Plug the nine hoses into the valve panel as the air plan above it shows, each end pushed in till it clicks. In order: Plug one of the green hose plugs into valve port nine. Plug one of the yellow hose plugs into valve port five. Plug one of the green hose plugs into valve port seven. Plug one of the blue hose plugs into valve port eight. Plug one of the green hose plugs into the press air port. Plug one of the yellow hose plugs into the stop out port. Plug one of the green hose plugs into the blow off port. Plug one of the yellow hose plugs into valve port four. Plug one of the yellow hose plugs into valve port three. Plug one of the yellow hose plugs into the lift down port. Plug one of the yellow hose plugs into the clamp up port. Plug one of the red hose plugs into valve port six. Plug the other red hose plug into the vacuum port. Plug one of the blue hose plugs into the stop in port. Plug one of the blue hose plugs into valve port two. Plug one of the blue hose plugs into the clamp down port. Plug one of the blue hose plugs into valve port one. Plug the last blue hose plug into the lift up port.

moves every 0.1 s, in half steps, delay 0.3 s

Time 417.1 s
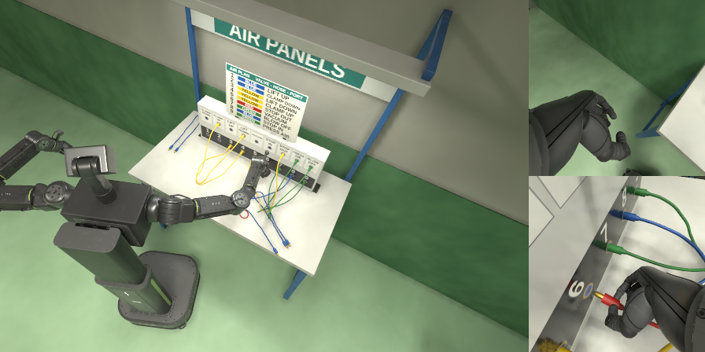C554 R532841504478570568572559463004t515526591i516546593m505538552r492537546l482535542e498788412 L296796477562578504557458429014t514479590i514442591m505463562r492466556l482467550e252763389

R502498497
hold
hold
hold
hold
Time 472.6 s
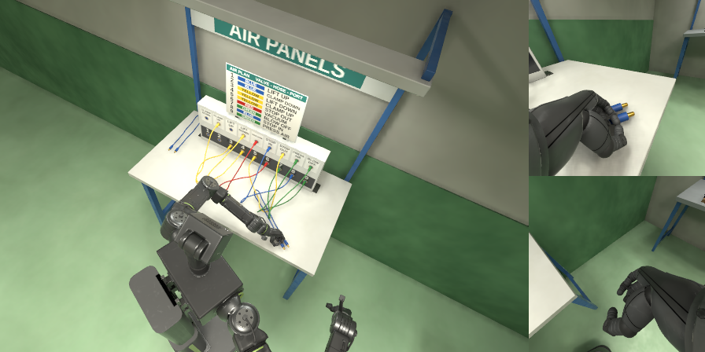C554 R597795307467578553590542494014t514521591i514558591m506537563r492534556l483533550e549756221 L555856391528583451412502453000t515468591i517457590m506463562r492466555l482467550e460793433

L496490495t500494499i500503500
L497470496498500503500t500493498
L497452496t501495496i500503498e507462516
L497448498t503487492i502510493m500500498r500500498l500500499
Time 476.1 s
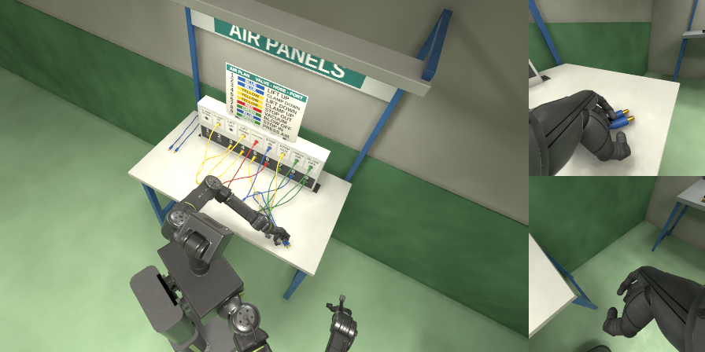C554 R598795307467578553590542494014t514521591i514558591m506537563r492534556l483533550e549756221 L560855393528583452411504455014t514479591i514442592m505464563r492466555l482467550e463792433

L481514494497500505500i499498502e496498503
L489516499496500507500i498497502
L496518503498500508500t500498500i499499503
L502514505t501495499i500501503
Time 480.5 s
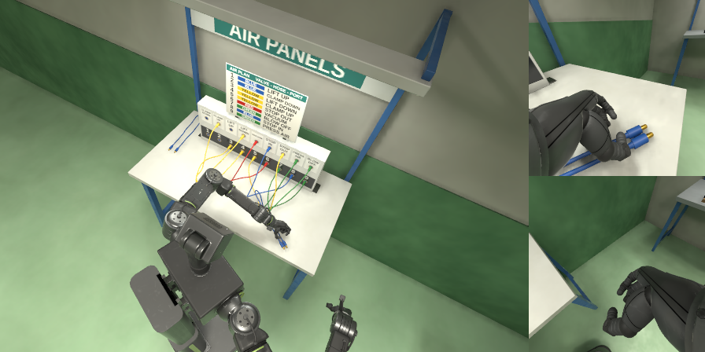C554 R598795307467578553590542494014t514521591i514558591m506537563r492534556l483533550e549756221 L560849399525583450410500456014t514479591i514442592m506463562r492466556l482467550e464782436

L521528480483490534500
L522532478483488534500
L517530486488492525500
L512524495
L512516507
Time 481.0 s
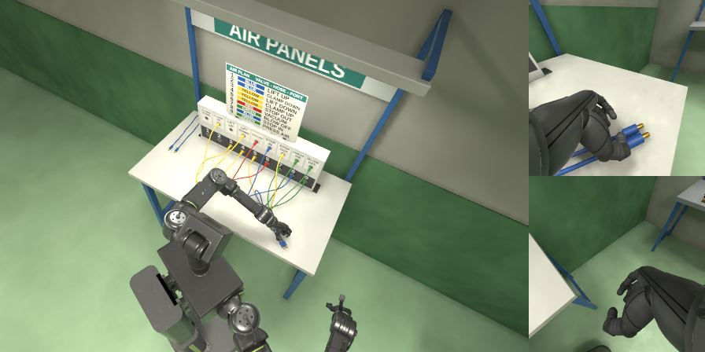C554 R597795307467578553590542493014t514521591i514558591m506537563r492534556l483533550e549756221 L562851397518582446413488453014t514479591i514442592m506463562r492466556l482467550e471779435

L518508513
L527504517
L530502519502500497500
L523502515507500488500
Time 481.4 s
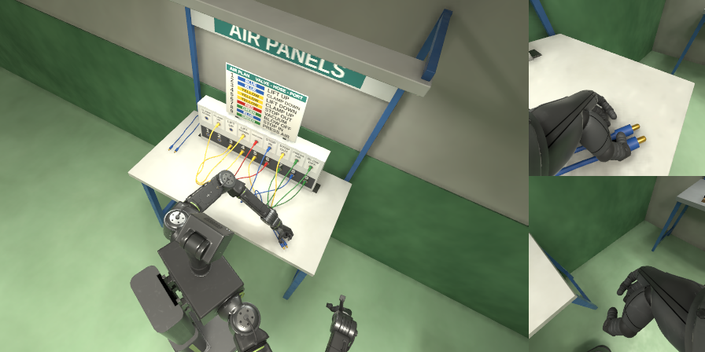C554 R598795307467578553590542494014t514521591i514558591m506537563r492534556l483533550e549756221 L565856396511580441416475451014t514480591i514442592m506463562r492466556l482467550e480776431

L511504509513500477500
L499504502518500469500t500499500
L493502501520498465500
L492500502515498474500
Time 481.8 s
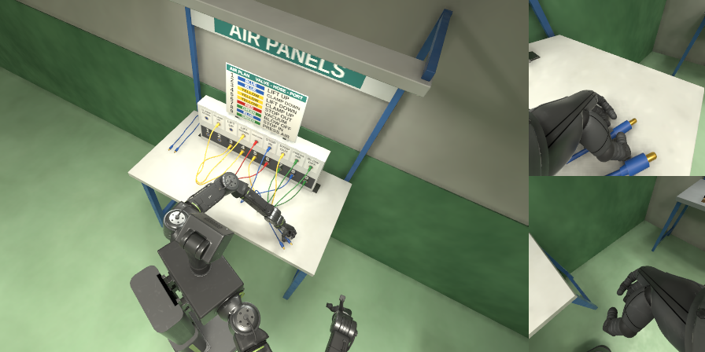C554 R598795307467578553590542494014t514521591i514558591m506537563r492534556l483533550e549756221 L570857399512581442416478451014t514480591i514442592m506463562r492466556l482467550e483776429

hold
hold
Lt500498500i500503500
Lt501495500i501505500
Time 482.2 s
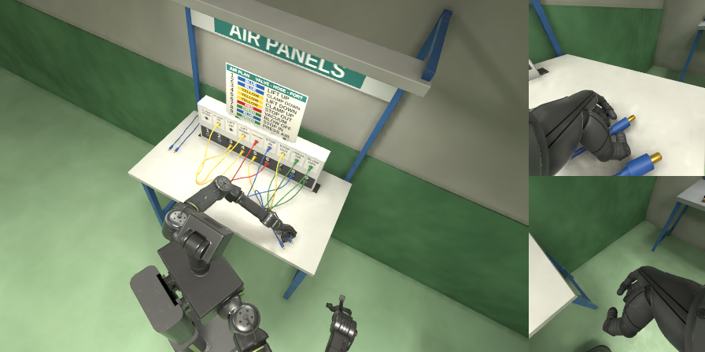C554 R597795307467578553590542494014t514521591i514558591m506537563r492534556l483533550e549756221 L570858399526583451414497450014t514479591i514442592m506463562r492466556l482467550e474788430

Li501505500
Li500505500
Li500505500
Lt499501500i500503500
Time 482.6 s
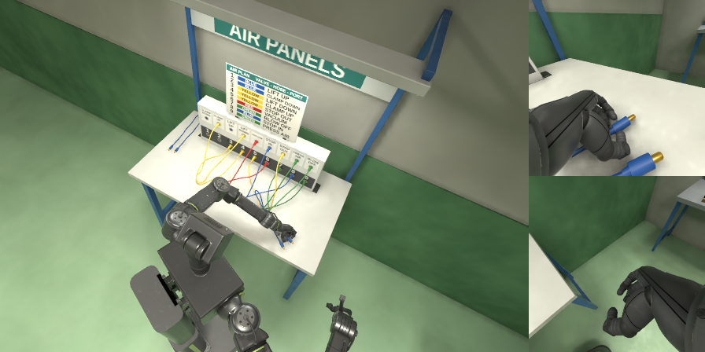C554 R598795307467578553590542494014t514521591i514558591m506537563r492534556l483533550e549756221 L570858399528583452414500449011t514477591i514445592m506463562r492466556l482467550e473789430

Lt501493496i502509495m500500499r500500499l500500499
Lt502483491i504516489m500500497r500500497l500500498
L498498499t503477487i505520485l501500498
L498488499m500500497l501500498e505488503
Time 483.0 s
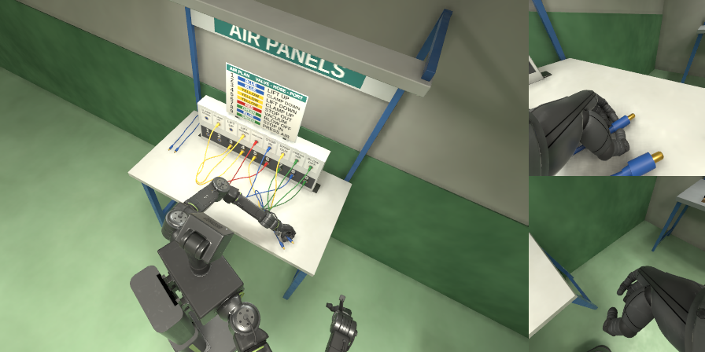C554 R598795307467578553590542494014t514521591i514558591m506537563r492534556l483533550e549756221 L570858399528583452414500449006t515475591i515449592m506463562r492466556l482467550e473789430

L498476499i505520486m500500497r500500498l501499498e502480508
L497458501r500500498e502472513
L497446501m500500497r500500498l500500498e497464517
L497446501e498464515
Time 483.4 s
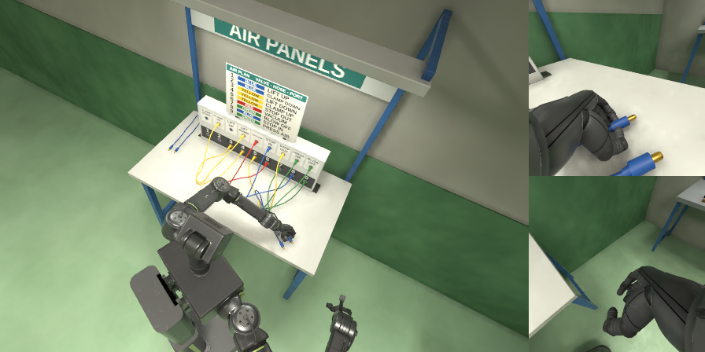C554 R598795307467578553590542494014t514521591i514558591m506537563r492534556l483533550e549756221 L570857399528583452414499449002t514472589i515451591m506463559r492466553l482467548e473789430

L497456501i505521485m500500498r500500498l500500498e500470512
L497472501e501482507
Lm500499498r500499498l500499498e501492503
hold
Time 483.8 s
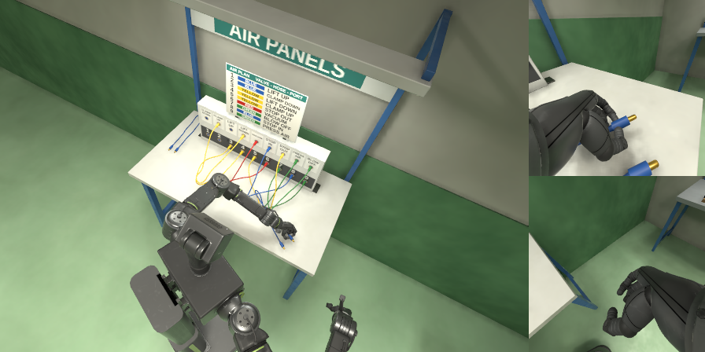C554 R598795307467578553590542494014t514521591i514558591m506537563r492534556l483533550e549756221 L570850399528583452414500449002t514472589i515451592m506463555r492466551l482467545e472784433

hold
Li505521484r500499499l500499499
hold
L494498494
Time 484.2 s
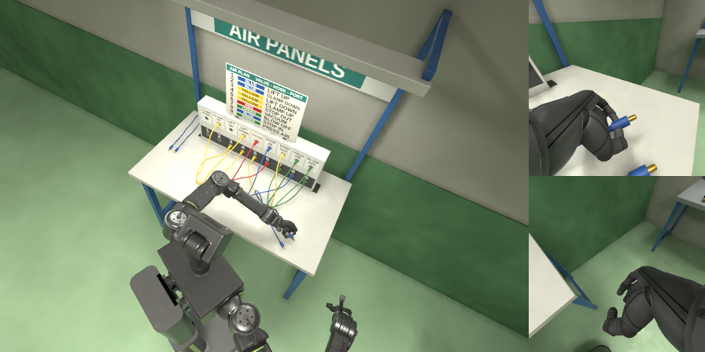C554 R598795307467578553590542494014t514521591i514558591m506537563r492534556l483533550e549756221 L570846399528583452414500449003t514472590i515451592m506462553r492465548l482466543e472782433

L486498488501496498500
L470498476501490498500
L453496462501484498500
L438494451498480499500e454542500
L430492445498478499500e455542498
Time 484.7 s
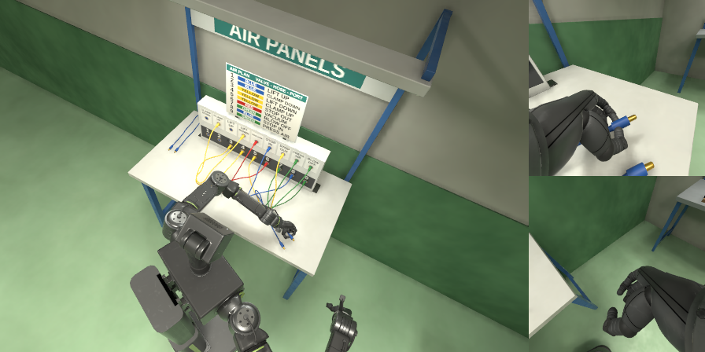C554 R598795307467578553590542494014t514521591i514558591m506537563r492534556l483533550e549756221 L569846398529583452414500448003t514472590i515451592m506462553r492465548l482465542e472782434

L422494447499476497500e454540497
L416496457501474498500
L409496470498472499500
L403496480498470499500
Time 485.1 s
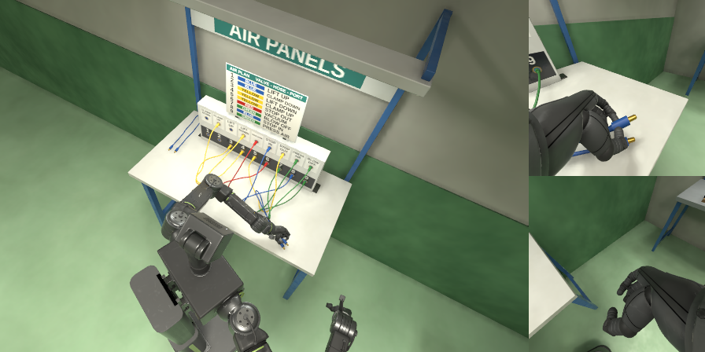C554 R597795307467578553590542494014t514521591i514558591m506537563r492534556l483533550e549756221 L561846391533583455420500440003t514472590i515451592m506462553r492465548l482465542e464789434

L402496486498470499500
L400498490500472500500e437520497
L401500497500476500500
L402500507500478500500
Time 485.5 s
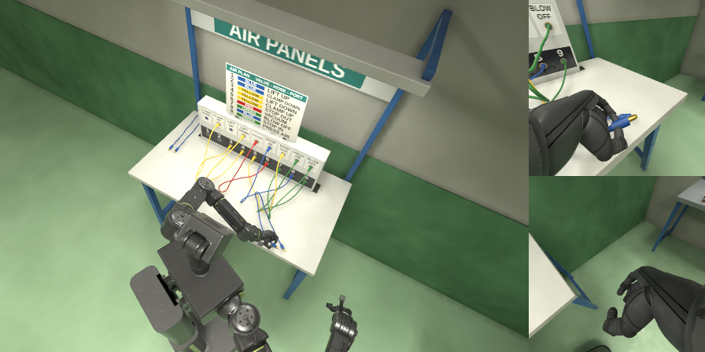C554 R598795307467578553590542494014t514521591i514558591m506537563r492534556l483533550e549756221 L544845385542583462432501426003t514472590i515451592m506462553r492465548l482465542e454796433

L404502515499482502500
L407502519499484502500
L420502517499488502500e435482505
L438500513500490500500
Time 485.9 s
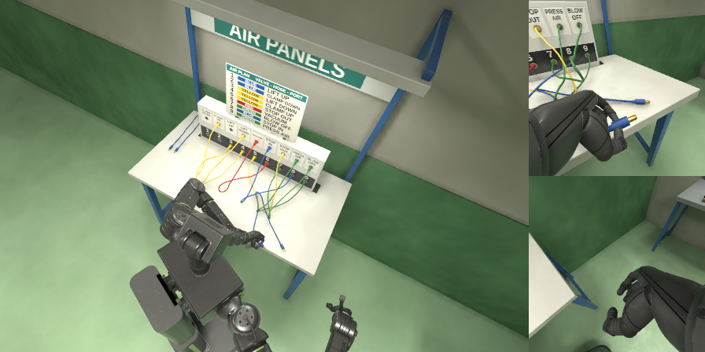C554 R598795307467578553590542494014t514521591i514558591m506537563r492534556l483533550e549756221 L528844385547582469444501417003t513472590i515451592m506462553r492465548l482465542e443799432

L461500508
hold
hold
L496500500
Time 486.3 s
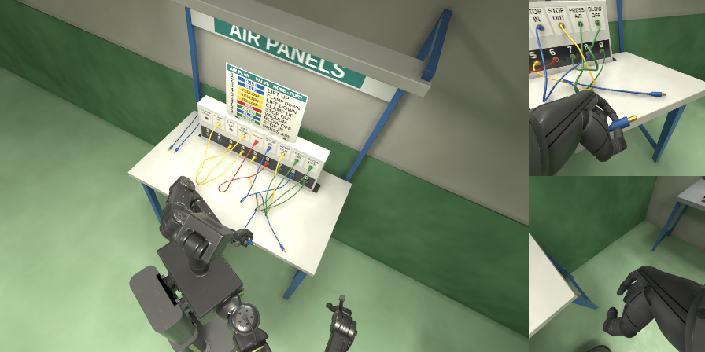C554 R597795307467578553590542494014t514521591i514558591m506537563r492534556l483533550e549756221 L516845388549582472450500414002t513472590i515451592m506462553r492465548l482465542e431796433

hold
hold
hold
hold
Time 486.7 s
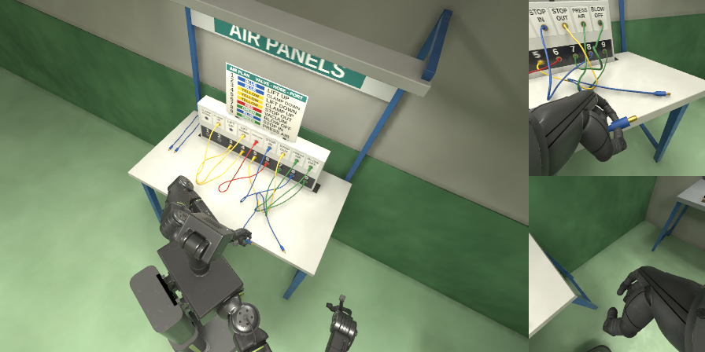C554 R598795307467578553590542494014t514521591i514558591m506537563r492534556l483533550e549756221 L515845388549583472450500413002t513472590i515451592m506462553r492465548l482465542e429796433

L497500501
hold
hold
hold
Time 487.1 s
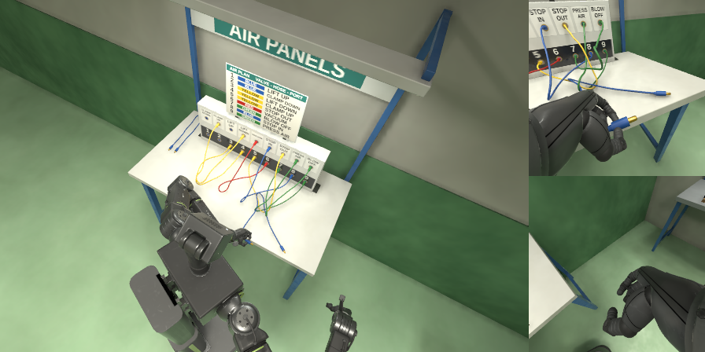C554 R597795307467578553590542494014t514521591i514558591m506537563r492534556l483533550e549756221 L514845388549583472450500413002t513472590i515451592m506462553r492465548l482465542e429796433

hold
L498500499
Lt506480487r499499499
hold
hold
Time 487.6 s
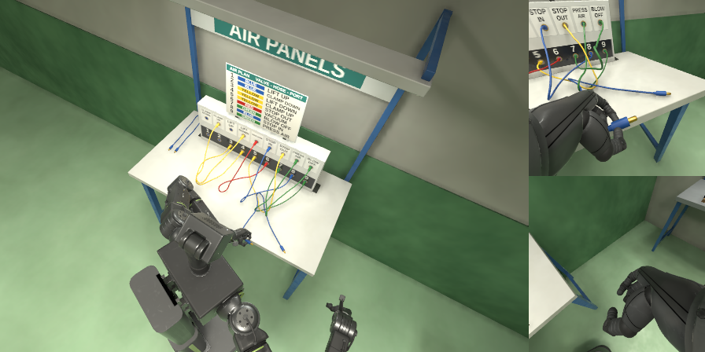C554 R597795307467578553590542494014t514521591i514558591m506537563r492534556l483533550e549756221 L514845388549583472450500413002t513472590i515451592m506462553r492465548l482465542e429796433

hold
hold
hold
hold
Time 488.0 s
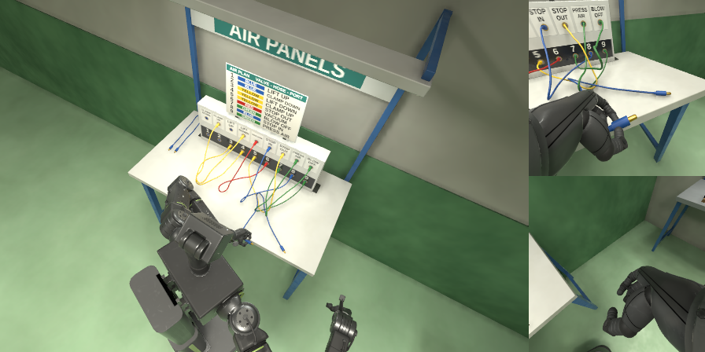C554 R597795307467578553590542494014t514521591i514558591m506537563r492534556l483533550e549756221 L514845388549583472450500413002t514472590i515451592m506462553r491464547l482465542e429796433

hold
hold
hold
hold
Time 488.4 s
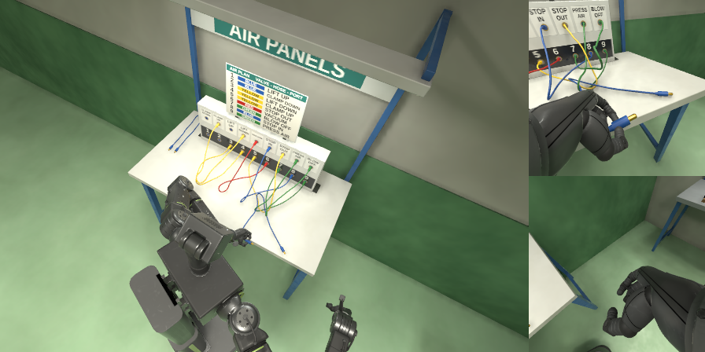C554 R597795307467578553590542494014t514521591i514558591m506537563r492534556l483533550e549756221 L514845388549583472450500413002t515472590i515451592m506462553r491464547l482465542e429796433

hold
hold
hold
hold
